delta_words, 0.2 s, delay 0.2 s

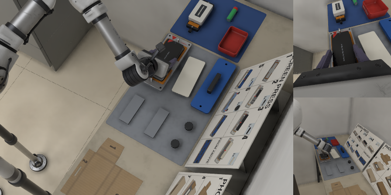R -7 1229 751, 41 63 66, 85 0 -53, 68. Base. Camera 1278, -5 90 43, 100 6 0

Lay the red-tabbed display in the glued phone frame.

R down 8 near 1 tipaway 0 close 9 B500500500
